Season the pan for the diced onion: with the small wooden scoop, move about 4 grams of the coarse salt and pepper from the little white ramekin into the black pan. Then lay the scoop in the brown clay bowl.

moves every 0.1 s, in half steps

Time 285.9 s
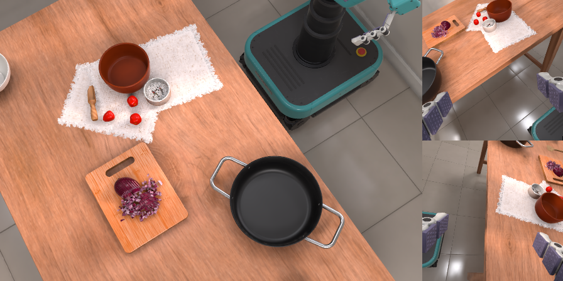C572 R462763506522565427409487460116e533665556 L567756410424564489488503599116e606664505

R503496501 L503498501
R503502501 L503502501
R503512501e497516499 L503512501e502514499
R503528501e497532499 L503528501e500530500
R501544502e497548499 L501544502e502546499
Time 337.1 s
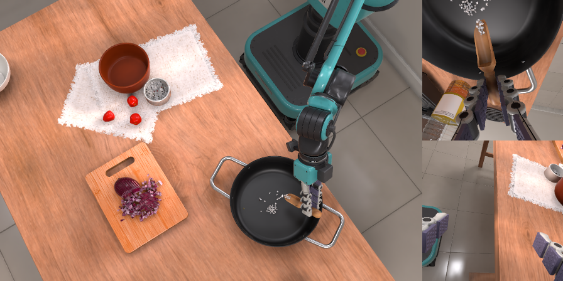C572 R462796506522565428409487460116e533698556 L544799303509581442574533558015e583715430

L484508513471496457500
L482504517472496461500
L484502516476496468500
L486500512482498476500
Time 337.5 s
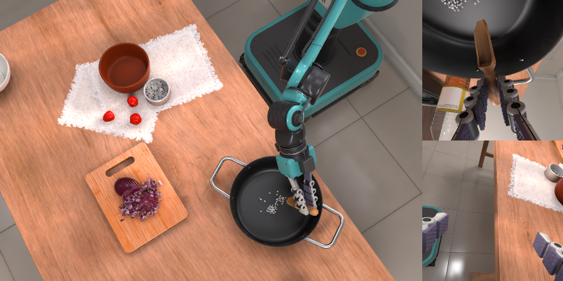C572 R462796506522565428409487460116e533698556 L542801304525569433579525556015e577717430

L491498508
hold
hold
L499496503499500498500
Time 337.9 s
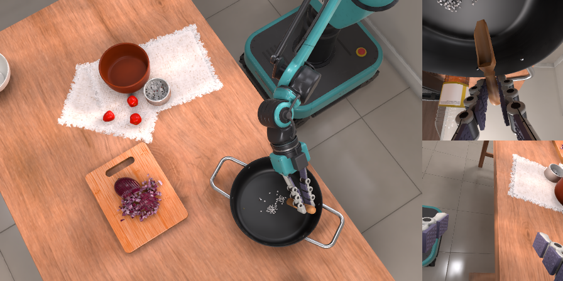C572 R462796506522565428409487460116e533698556 L541801305531563429581522555015e574718430

hold
hold
hold
L492488506501500502500
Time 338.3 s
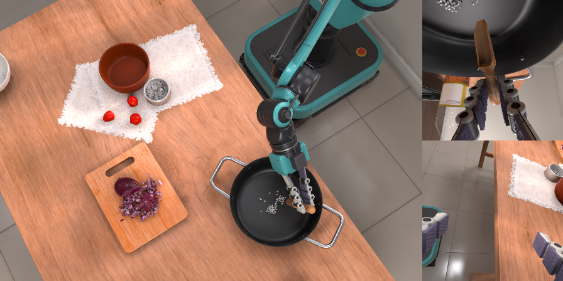C572 R462796506522565428409487460116e533698556 L540801305532562429581521555015e574719430

L479474512503500505500
L456452520506500508500
L435432529509500511500
L418426540511500512500
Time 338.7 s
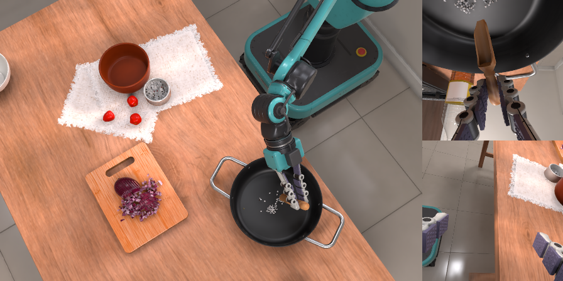C572 R463796506522565428409487460116e533698556 L536797307530565430580523555015e574717432

L408430549512500514500
L404448561513504513500
L401466571514506514500
L400488581516508513500
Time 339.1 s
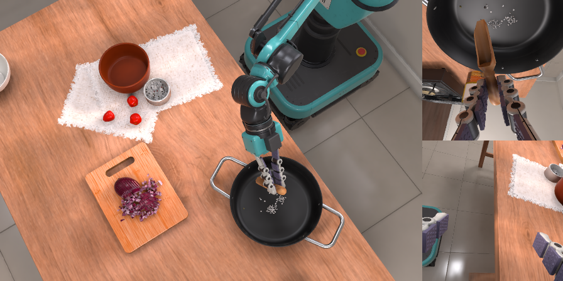C572 R462796506522565428409487460116e533698556 L521787315525572435579524557015e571715437

L398502589517510515500
L397512595517510515500
L398514596517512515500
L398516596519512514500
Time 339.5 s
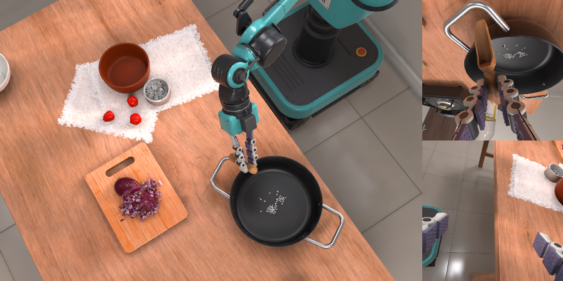C572 R462796506522565428409487460116e533698556 L502788330514580441580526554015e568714441

L398516596519512514500
L397516595519510514500
L397516595519510514500
L397516595519512514500
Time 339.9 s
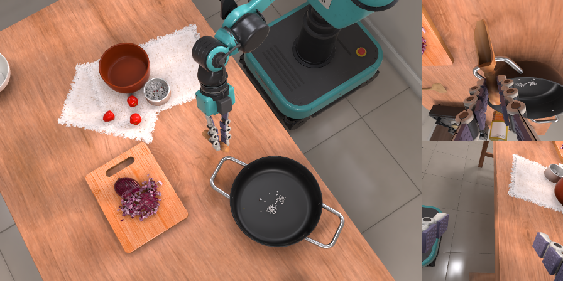C572 R462796506522565428409487460116e533698556 L485791346505586449581526552015e564715444

L398516596519512514500
L400516595519512514500
L400516595519510514500
L399516594517510515500
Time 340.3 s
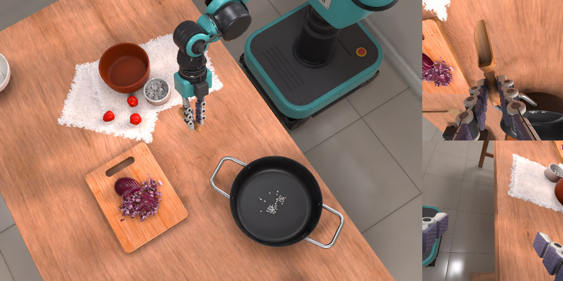C572 R462796506522565428409487460116e533698556 L468794361496591458582527550015e558718447

L397516595517512515500
L397514595517512515500
L398514596519512514500
L398514596519512514500
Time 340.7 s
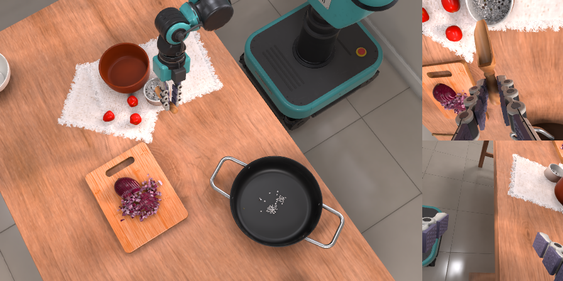C572 R462796506522565428409487460116e533698556 L453797374488593466583529548015e552722449

L399516594519512514500
L399516594517512515500
L399516594517510515500
L402514591517510515500
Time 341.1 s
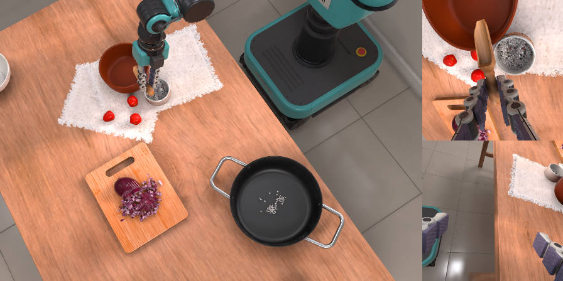C572 R462796507522565427409487460116e533698556 L434800391478595478584530545015e545728451

L407512588517510515500
L427510570515508512500
L448506551511506509500
L473502528
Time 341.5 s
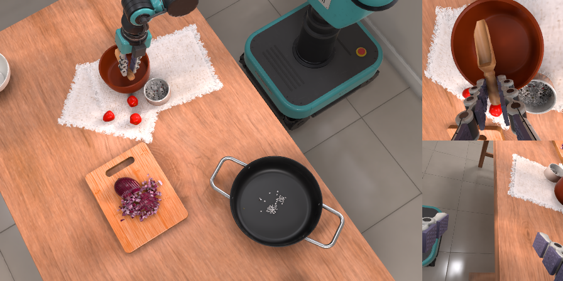C572 R462796507522565427409487460116e533698556 L421802404471595487584532544015e539736453

hold
L498496504
hold
hold
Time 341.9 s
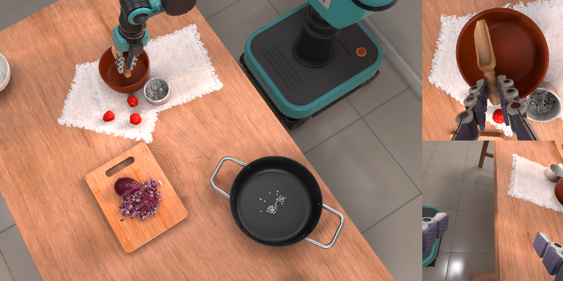C572 R462796507522565427409487460116e533698556 L419803406470595488584532543015e538737453

hold
L503504498
L503516498
L503536498
L503554498
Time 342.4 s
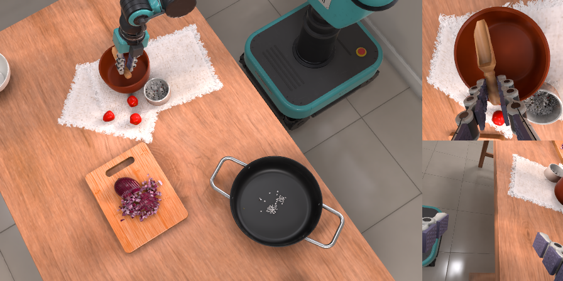C572 R462796507522565427409487460116e533698556 L419805405470594488584533543015e538737453

L506566498501502502500
L506570498
L506562498
L503552498
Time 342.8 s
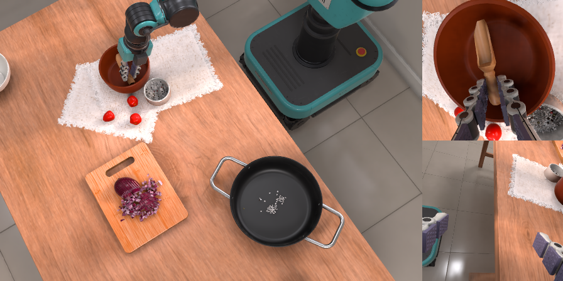C572 R462796507522565427409487460116e533698556 L419816405469594488584533543015e537739452

L503536498
L503522501
hold
L503502501
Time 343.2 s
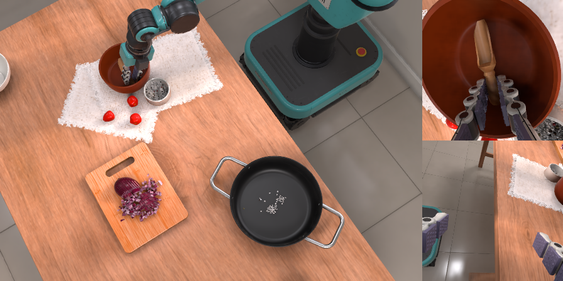C572 R462796507522565427409487460116e533698556 L419822405469594489584533543015e536740452

hold
hold
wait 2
L504496499500500500510
hold
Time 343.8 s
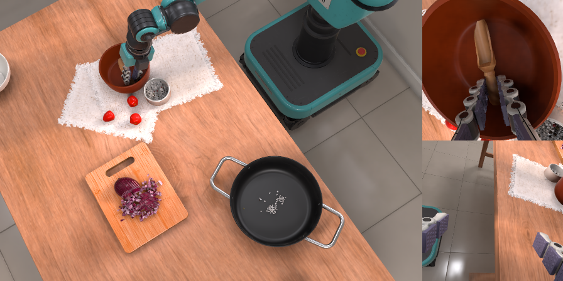C572 R462796507522565427409487460116e533698556 L419822405469594489584533543015e536741452

hold
L502496499
hold
hold
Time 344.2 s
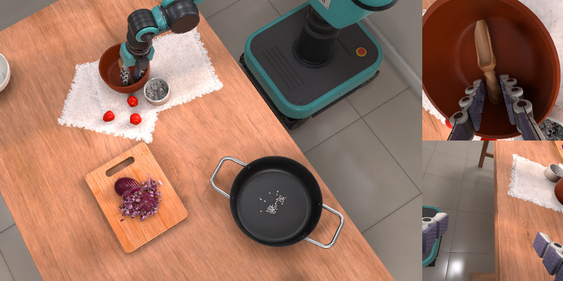C572 R462796507522565427409487460116e533698556 L419822405469594489584533543025e536741452

L503492501
L506482501
L508462502
L512438504
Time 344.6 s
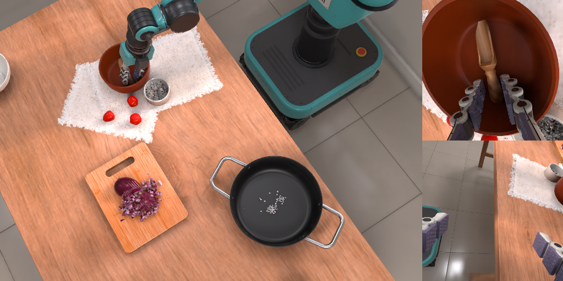C572 R462796507522565427409487460116e533698556 L419820405469594489584533543025e537740452

L518418505500500500505
L524406508
L534402511500500500522
L544402516
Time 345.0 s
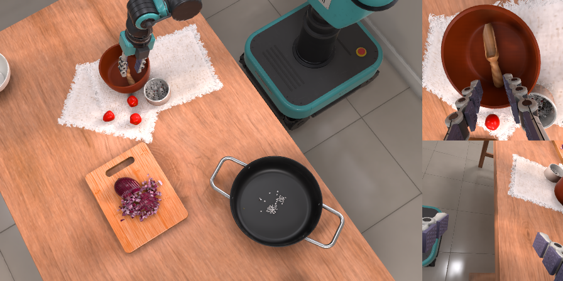C572 R462796507522565427409487460116e533698556 L422808406469594489584533543034e541732454

L560406522500500500536
L575410530
L584414533500500500540
L590420534500500500527
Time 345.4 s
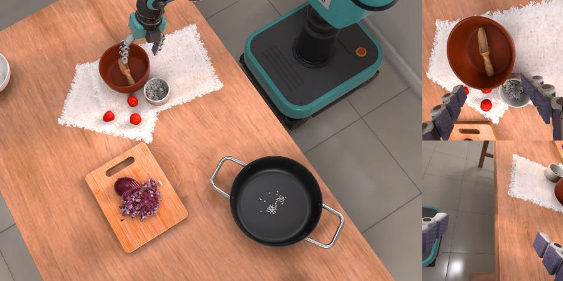C572 R462796507522565427409487460116e533698556 L433792411469594488584533543089e551718458

L580430531500500500527
L563448523
L542466516
L522482507
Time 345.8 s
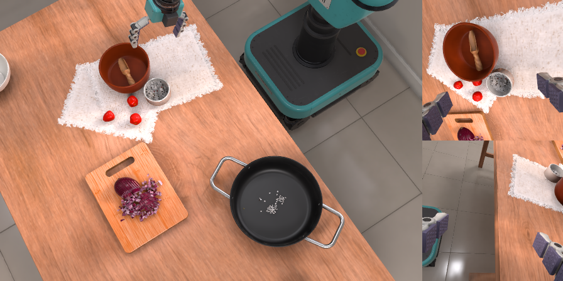C572 R462796507522565427409487460116e533698556 L443783415469594488584533543116e562709462

hold
hold
hold
hold
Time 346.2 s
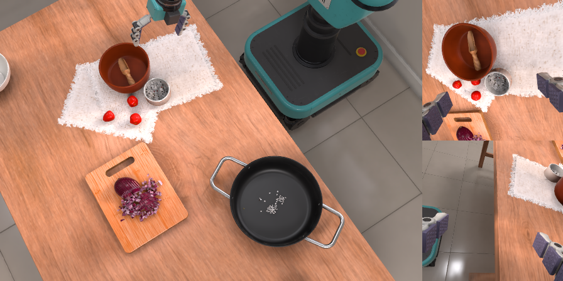C572 R462796507522565427409487460116e533698556 L445782415469594488584533543116e563708463

hold
hold
hold
hold
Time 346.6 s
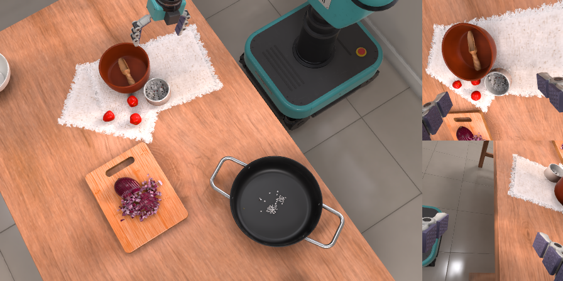C572 R462796507522565427409487460116e533698556 L445782415469594488584533543116e563708463

hold
hold
hold
hold
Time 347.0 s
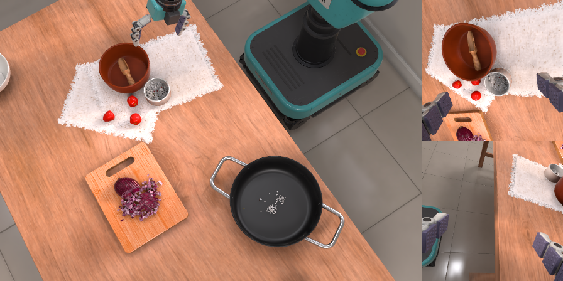C572 R462796507522565427409487460116e533698556 L445782415469594488584533543116e563708463

done
